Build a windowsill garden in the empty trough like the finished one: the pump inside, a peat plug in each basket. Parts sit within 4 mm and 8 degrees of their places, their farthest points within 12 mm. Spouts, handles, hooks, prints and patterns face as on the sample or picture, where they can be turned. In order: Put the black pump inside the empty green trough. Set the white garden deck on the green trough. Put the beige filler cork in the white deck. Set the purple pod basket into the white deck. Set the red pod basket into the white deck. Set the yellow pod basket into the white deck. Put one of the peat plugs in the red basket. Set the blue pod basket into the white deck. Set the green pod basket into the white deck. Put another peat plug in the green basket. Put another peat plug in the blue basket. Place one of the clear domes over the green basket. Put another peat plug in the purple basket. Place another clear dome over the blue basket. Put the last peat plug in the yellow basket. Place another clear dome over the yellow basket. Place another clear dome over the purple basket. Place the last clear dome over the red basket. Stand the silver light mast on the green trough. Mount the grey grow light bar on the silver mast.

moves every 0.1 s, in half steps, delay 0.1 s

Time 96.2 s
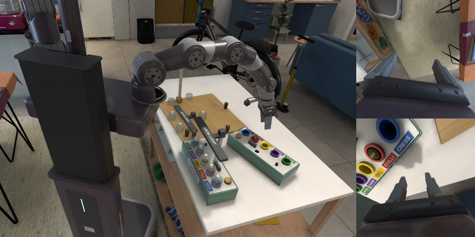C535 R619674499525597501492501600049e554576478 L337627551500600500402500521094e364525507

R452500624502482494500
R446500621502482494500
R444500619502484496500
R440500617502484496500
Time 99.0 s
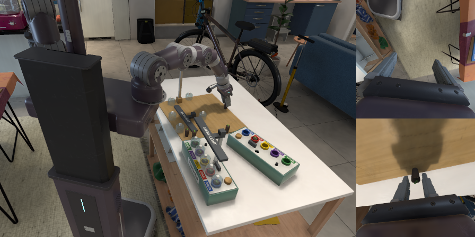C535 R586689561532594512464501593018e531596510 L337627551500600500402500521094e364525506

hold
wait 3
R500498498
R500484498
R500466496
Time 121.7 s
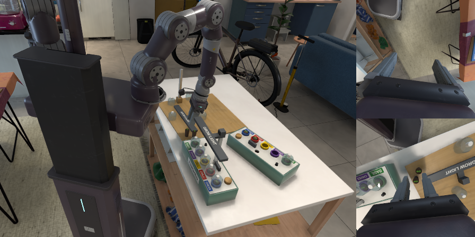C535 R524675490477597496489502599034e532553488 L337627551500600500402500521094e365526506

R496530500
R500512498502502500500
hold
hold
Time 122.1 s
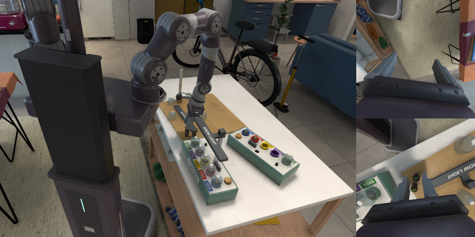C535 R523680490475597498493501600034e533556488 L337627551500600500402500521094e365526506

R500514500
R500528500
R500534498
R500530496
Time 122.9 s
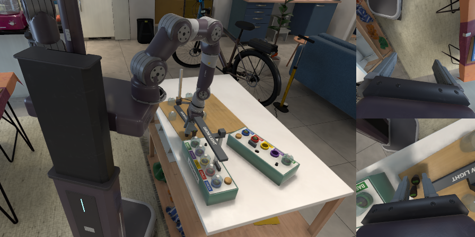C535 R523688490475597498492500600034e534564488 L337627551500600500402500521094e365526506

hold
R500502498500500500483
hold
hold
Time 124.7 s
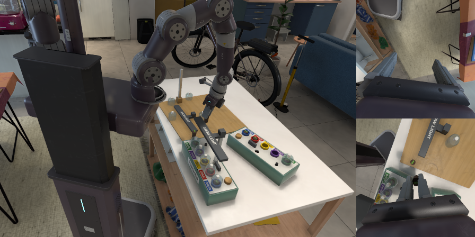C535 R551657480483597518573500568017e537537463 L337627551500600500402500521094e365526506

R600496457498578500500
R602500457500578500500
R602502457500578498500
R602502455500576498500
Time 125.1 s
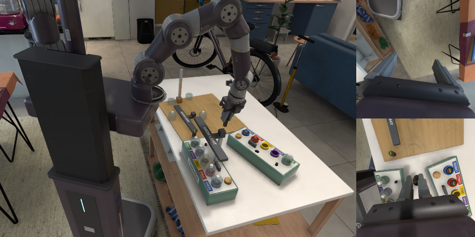C535 R570656472493597524597501525017e542540454 L337627551500600500402500521094e365526506

R604502455500576498500
R607504453500576498500
R611506452498578500500
R615508448498578500500
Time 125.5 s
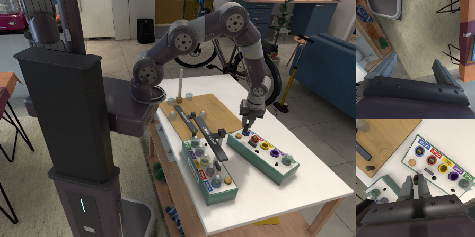C535 R592656463506597523595501470017e548546448 L337627551500600500402500521094e365526506

R619514446500574498500
R611524448500566496500
R592538457500554498500
R564544469500538498500
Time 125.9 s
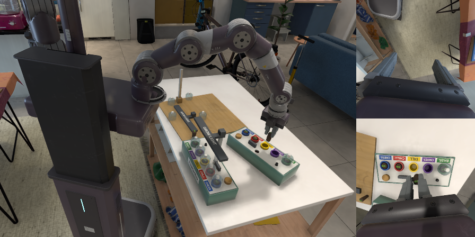C535 R615660452516597517569501428017e556560444 L337627551500600500402500521094e365526506

R531544486498520498500
R508534496498508496500
hold
R498504500
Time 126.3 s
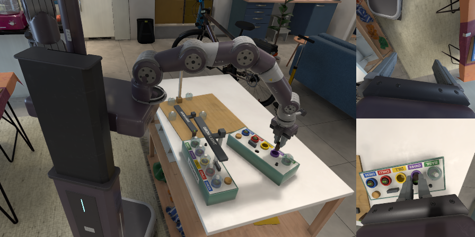C535 R622668449519597514558500419017e558567444 L337627551500600500402500521094e365526506

R498502500500500500500
hold
hold
R498510498
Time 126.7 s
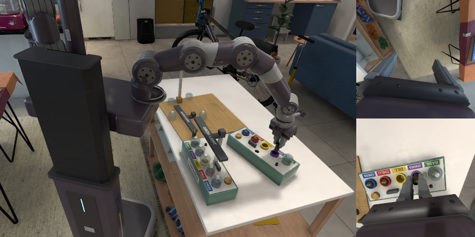C535 R622668449519597514558500419017e558568444 L337627551500600500402500521094e365526506

R498524498
R498542498
R498550498
R498540500
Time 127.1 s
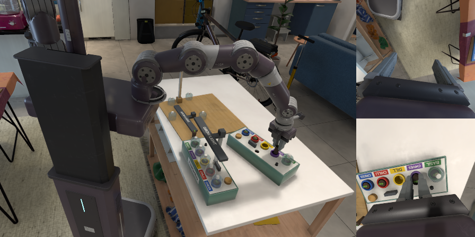C535 R621674449519597514558500419017e560574444 L337627551500600500402500521094e365526506

R500522500
R498508500
hold
hold
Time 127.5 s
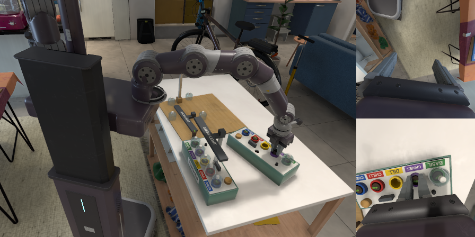C535 R621679449519597514558500419017e560576444 L337627551500600500402500521094e365526506

hold
R500502498500500500517
hold
hold
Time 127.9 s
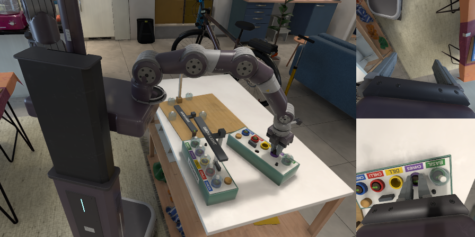C535 R622679449519597514558500419032e560576444 L337627551500600500402500521094e365526506

R498500500
R498498500
R498484500
R494470504500498500500
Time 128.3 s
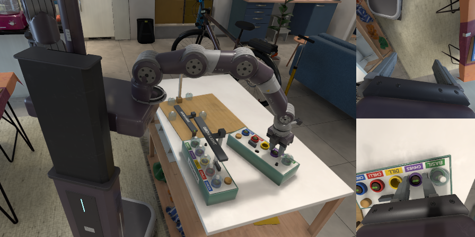C535 R622678449519597514558500419034e560575444 L337627551500600500402500521094e365526506

R479466521498488500500
R460472542494476500500
R437480567490460501500
R418488586486446501500
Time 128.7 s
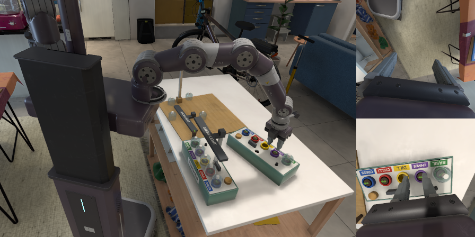C535 R616671455518598513568498427034e557565449 L337627550500600500402500521094e365526506

R409494592486436503500
R405498587486430505500
R406500581486428505500
R408502577488426505500
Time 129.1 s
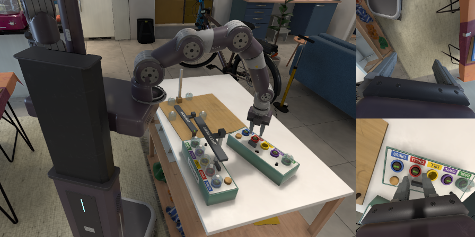C535 R597670474510599509594493466034e552556463 L337627551500600500402500521094e365526506

R408502573490426507500
R408502567492426508500
R411502564494426508500
R411504562493426510500
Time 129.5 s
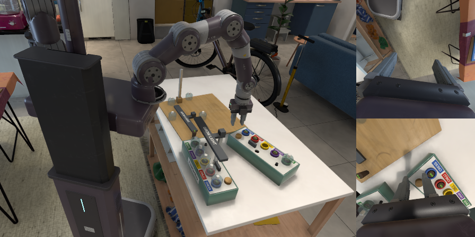C535 R578670489503600505598496520034e545552475 L337627551500600500402500521094e365526506

R407504559495426510500
R407502557497426510500
R405502555499426512500
R403502553499426512500
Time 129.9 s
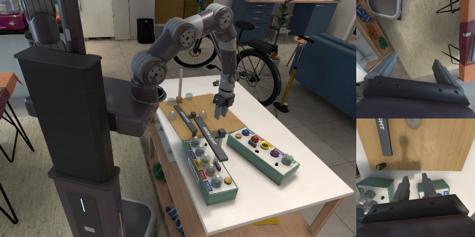C535 R559670502495600500573504568034e537550487 L337627551500600500402500521094e365526506

R399502553501426514500e457488556 Le502500498
R395502551503426514500
R391504551505428514500
R383506550505428516500
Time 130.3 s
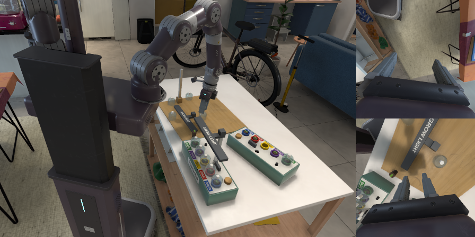C535 R537670513487599496527507596034e527549499 L337627551500600500402500521094e365526506

R379506550507430516500
R382510546507436516500
R396518537507450512500
R416528528505462510500
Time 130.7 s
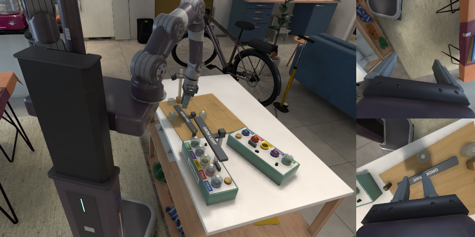C535 R513671523480598491478504598034e512551509 L336627551500600500402500521094e365526506

R451534518504478508500
R482534507504490504500
R498522500
hold
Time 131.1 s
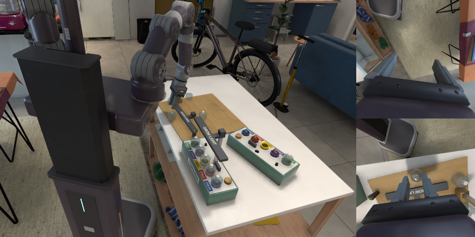C535 R504678526478597490464501593034e509556513 L336627551500600500402500521094e365526506

hold
hold
R500516500500500502494 Le504506492
R500528500
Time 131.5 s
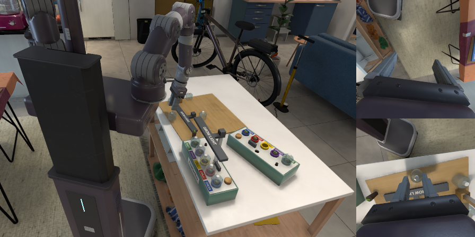C535 R504678526477597491464500593030e509558513 L336627551500600500402500521094e365527506

R502532500
R502528498
R500526496
R500518498
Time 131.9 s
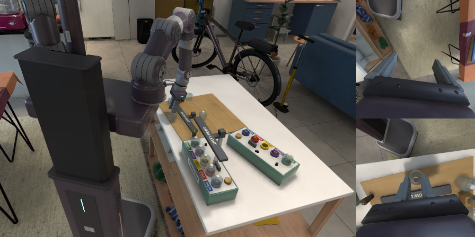C535 R504684526476597491464500593028e510563515 L337627551500600500402500521094e365527505

R500510498
hold
hold
hold
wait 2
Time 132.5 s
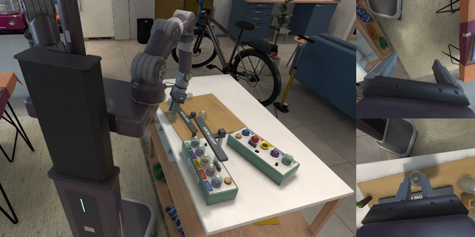C535 R504686526477597491464500593028e510564515 L336627551500600500402500521094e365527505

R502502498
hold
hold
hold
R500502498500500500482
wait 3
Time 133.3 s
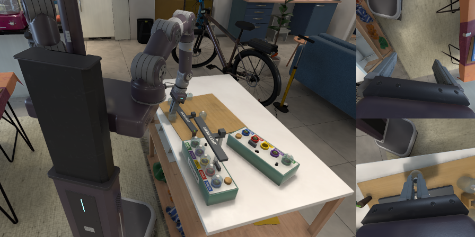C535 R504686526477597491464500593012e510564515 L337627551500600500402500521094e365527505

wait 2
R500494498
R500478498
R506452494500496500500
R515424489500488500500
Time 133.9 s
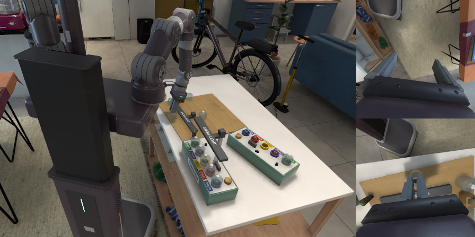C535 R504681526477597491463500593012e510559513 L337627551500600500402500521094e365527505

R535412480500480500500
R558418469500474500500
R580434458498470500500
R601452449498468500500
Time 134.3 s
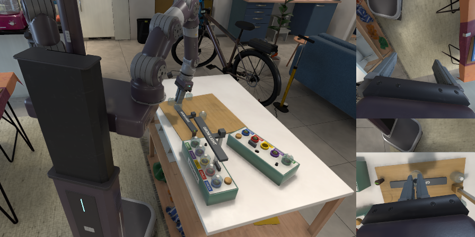C535 R516663520479597487448500585012e514545503 L336627551500600500402500521094e365527505

R611470446498464500500
R615482442498462500500
R615492442498460498500
R617498442498458498500
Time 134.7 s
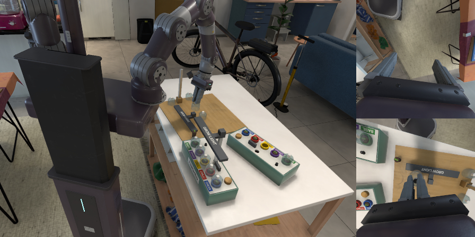C535 R542658508483597482424499565012e525544494 L337627551500600500402500521094e365527505

R617502442498458498500
R617504442500460498500
R617504442500462498500
R617502442498462498500
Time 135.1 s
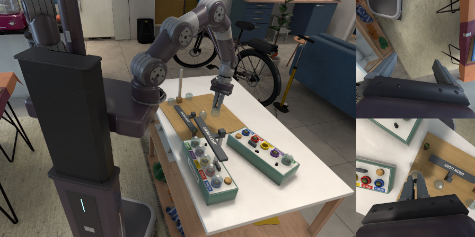C535 R567659496488597478409498541012e537548486 L337627551500600500402500521094e365527505

R615504442498464498500
R617508442500468498500
R607512447500472498500
R590518455498478496500
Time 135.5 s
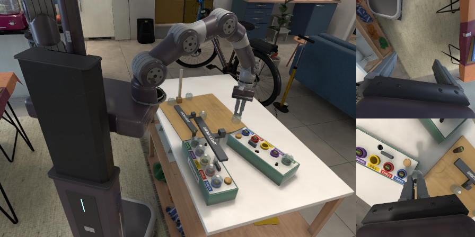C535 R587660486492597476403498522012e547557479 L337627551500600500402500521094e365527505

R562524469498486496500
R529530485500492498500
R508526494
hold
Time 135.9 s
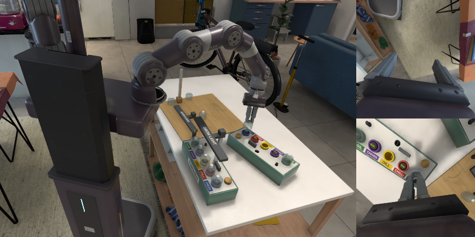C535 R596665482495597476401499516012e551564477 L337627551500600500402500521094e365527505

hold
hold
hold
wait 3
R498512498
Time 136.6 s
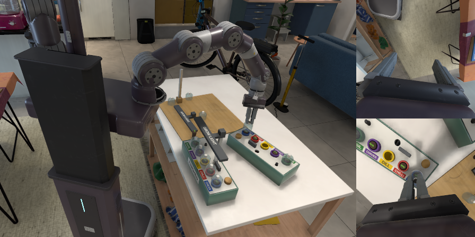C535 R596665482495597476401499515012e551564477 L337627551500600500402500521094e365527505

R498522498
R498526498
R498526500
R498522500
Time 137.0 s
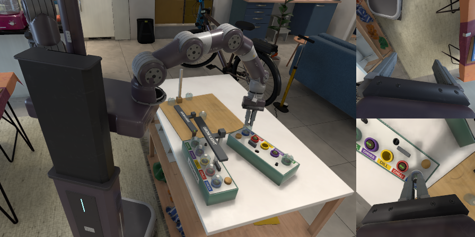C535 R596670482495597476401499515012e552568477 L337627551500600500402500521094e365527505

R498516498
R498508498
hold
hold
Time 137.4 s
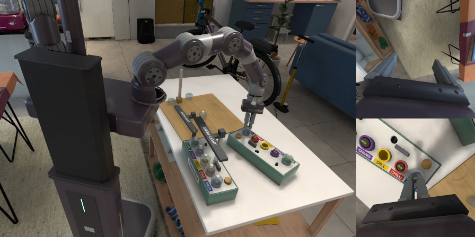C535 R596672482495597476401499515012e552569477 L337627551500600500402500521094e365527505

R500500498500500500522
hold
R498502498
hold
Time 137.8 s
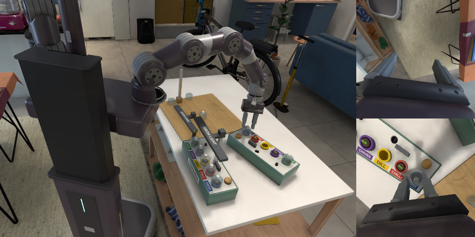C535 R596672482495597475401499515034e552569477 L337627551500600500402500521094e365527505

R498492500
R498478500
R484472499500502500500
R458474500500504500500
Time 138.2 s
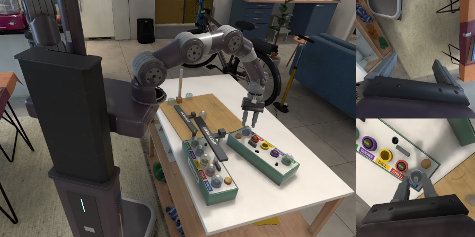C535 R594668482495597476401499516034e551565477 L337627551500600500402500521094e365527505

R426478504500508500500
R398484507500512500500
R379492508500514500500
R371498507500516500500
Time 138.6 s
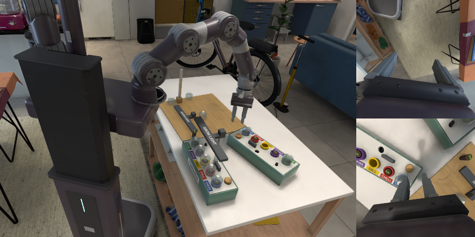C535 R575665484495597476403500523034e543553480 L337627551500600500402500521094e365527505

R371502507500516502500
R371508507500518502500
R377516508500518502500
R384528506500516502500
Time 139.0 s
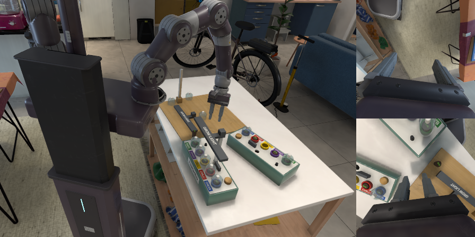C535 R549666486492597476406501535034e533546485 L337627551500600500402500521094e365527505

R404542505500512502500e480510537 Le502500498
R430556502502510502500
R460560502502508502500
R482552499
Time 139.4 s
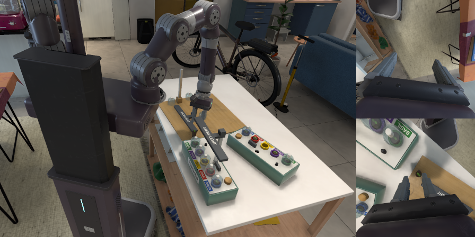C535 R533676487490597477409501542034e531553493 L337627551500600500402500521094e365527505

R494534498
R498516498
hold
R500502498
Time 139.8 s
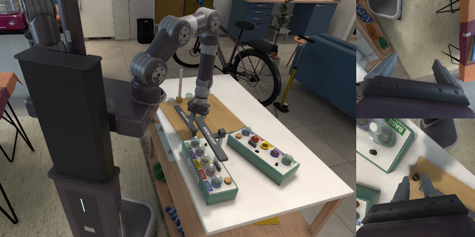C535 R532680487489597477409500543034e532557494 L337627551500600500402500521094e365527505

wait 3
R500502498
hold
hold
R502516498
R502530498
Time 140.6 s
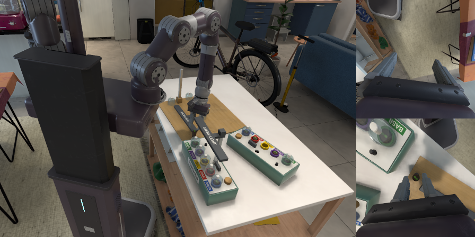C535 R533681487489597477409500542034e532558494 L337627551500600500402500521094e365527505

R500534498
R500530498
R500524498
R500518498
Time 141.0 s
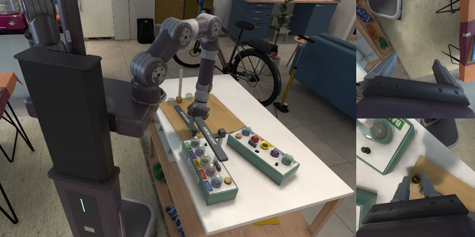C535 R533687487489597477409500542034e534564495 L337627551500600500402500521094e365527505

hold
hold
hold
R498502498500500500483
